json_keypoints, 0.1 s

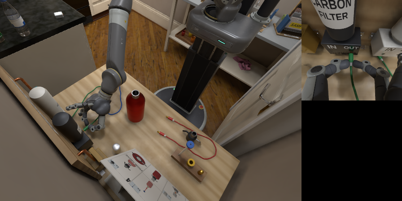R 738 -187 64, 70 -3 -71, -4 -100 0, 6, tips 0 -17 159, 30 126 155, 0 12 162, -30 95 176. Camera 816 195 792, -46 -29 -84, -63 77 8
{"arm": {"points": [654.0, -183.5, 149.7, 738.7, -173.9, 64.3, 737.5, -199.9, 64.2], "thumb": [0.0, -17.3, 159.5], "index": [30.3, 125.8, 155.5], "middle": [0.0, 12.0, 162.2], "ring": [-30.3, 94.7, 176.3]}}

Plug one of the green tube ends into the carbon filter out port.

{"arm": {"points": [656.6, -183.9, 149.4, 741.4, -177.6, 64.1, 740.5, -197.6, 64.1], "thumb": [0.0, -10.8, 155.0], "index": [30.3, 126.1, 155.2], "middle": [0.0, 1.5, 156.2], "ring": [-30.3, 94.9, 175.9]}}
